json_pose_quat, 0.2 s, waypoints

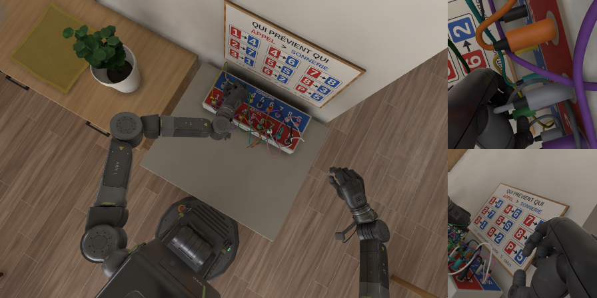R 611 -173 197, 33 72 -60, 25 55 80, 10, tips 17 29 106, 18 65 108, 6 43 74, -10 41 66, -21 39 60. L 676 304 105, 51 77 -39, -85 52 -8, 1, tips 17 -36 106, 18 -58 108, 6 -45 62, -10 -44 56, -23 -42 51. Base. Camera 339 72 1050, 12 10 -99, 64 -77 0
{"right": {"position": [0.611, -0.173, 0.197], "rotation": [0.097, 0.190, 0.875, 0.435], "gripper": 0.010, "thumb": [0.017, 0.029, 0.106], "index": [0.018, 0.065, 0.108], "middle": [0.006, 0.043, 0.074], "ring": [-0.010, 0.041, 0.066], "little": [-0.021, 0.039, 0.060]}, "left": {"position": [0.676, 0.304, 0.105], "rotation": [0.497, -0.426, 0.717, 0.239], "gripper": 0.001, "thumb": [0.017, -0.036, 0.106], "index": [0.018, -0.058, 0.108], "middle": [0.006, -0.045, 0.062], "ring": [-0.010, -0.044, 0.056], "little": [-0.023, -0.042, 0.051]}, "base": [0.000, 0.000, 0.000]}

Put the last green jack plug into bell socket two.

{"right": {"gripper": 0.011, "index": [0.017, 0.065, 0.108], "ring": [-0.010, 0.041, 0.065], "little": [-0.022, 0.039, 0.059]}, "left": {"position": [0.676, 0.305, 0.097], "rotation": [0.497, -0.425, 0.717, 0.241], "gripper": 0.000, "thumb": [0.021, -0.059, 0.090], "index": [0.023, -0.035, 0.091], "middle": [0.006, -0.045, 0.061], "ring": [-0.011, -0.043, 0.055], "little": [-0.022, -0.042, 0.050]}}
